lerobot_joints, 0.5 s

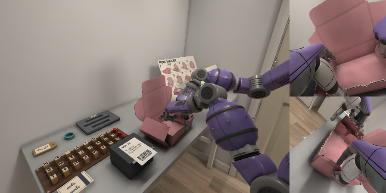R joints 58 22 -39 87 64 -74 -58, 508 -34 51, 17 1 -98, 0 100 1, 4, tips 15 35 123, 16 62 125, 7 45 63, -10 44 56. L joints 26 13 -22 127 -10 -85 41, 463 121 90, 19 -9 -98, -95 -25 -16, 71, tips 15 12 123, 15 -105 124, 6 -44 74, -10 -41 66. Torso joints 461. Base. Camera 177 614 449, 62 -68 -39, -73 -68 1
{"right_j1.pos": 58.3, "right_j2.pos": 21.9, "right_j3.pos": -39.1, "right_j4.pos": 87.4, "right_j5.pos": 63.9, "right_j6.pos": -73.9, "right_j7.pos": -58.3, "right_grip.pos": 4, "right_thumb_x.pos": 15.1, "right_thumb_y.pos": 34.9, "right_thumb_z.pos": 122.9, "right_index_x.pos": 16.4, "right_index_y.pos": 61.8, "right_index_z.pos": 124.6, "right_middle_x.pos": 6.9, "right_middle_y.pos": 45.1, "right_middle_z.pos": 62.9, "right_ring_x.pos": -10.0, "right_ring_y.pos": 43.5, "right_ring_z.pos": 55.9, "left_j1.pos": 26.3, "left_j2.pos": 13.0, "left_j3.pos": -22.3, "left_j4.pos": 126.6, "left_j5.pos": -10.1, "left_j6.pos": -84.7, "left_j7.pos": 41.3, "left_grip.pos": 74, "left_thumb_x.pos": 15.3, "left_thumb_y.pos": 11.9, "left_thumb_z.pos": 122.8, "left_index_x.pos": 15.2, "left_index_y.pos": -104.9, "left_index_z.pos": 124.0, "left_middle_x.pos": 6.4, "left_middle_y.pos": -43.7, "left_middle_z.pos": 74.2, "left_ring_x.pos": -9.7, "left_ring_y.pos": -40.7, "left_ring_z.pos": 66.1, "t1.pos": 460.8, "forward.pos": 0.0, "left.pos": 0.0, "turn_left.pos": 0.0}

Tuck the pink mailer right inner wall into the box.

{"right_j1.pos": 58.2, "right_j2.pos": 21.8, "right_j3.pos": -39.2, "right_j4.pos": 87.3, "right_j5.pos": 63.7, "right_j6.pos": -73.7, "right_j7.pos": -58.3, "right_grip.pos": 0, "right_thumb_x.pos": 24.2, "right_thumb_y.pos": 68.9, "right_thumb_z.pos": 104.9, "right_index_x.pos": 22.3, "right_index_y.pos": 27.0, "right_index_z.pos": 105.6, "right_middle_x.pos": 6.8, "right_middle_y.pos": 45.1, "right_middle_z.pos": 62.8, "right_ring_x.pos": -10.0, "right_ring_y.pos": 43.6, "right_ring_z.pos": 55.8, "left_j1.pos": 25.4, "left_j2.pos": 14.3, "left_j3.pos": -20.6, "left_j4.pos": 125.9, "left_j5.pos": -8.3, "left_j6.pos": -82.7, "left_j7.pos": 41.1, "left_grip.pos": 74, "left_thumb_x.pos": 15.2, "left_thumb_y.pos": 12.0, "left_thumb_z.pos": 122.7, "left_index_x.pos": 15.2, "left_index_y.pos": -105.4, "left_index_z.pos": 123.8, "left_middle_x.pos": 6.4, "left_middle_y.pos": -43.7, "left_middle_z.pos": 74.2, "left_ring_x.pos": -9.8, "left_ring_y.pos": -40.7, "left_ring_z.pos": 66.1, "t1.pos": 460.7, "forward.pos": 0.0, "left.pos": 0.0, "turn_left.pos": 0.0}
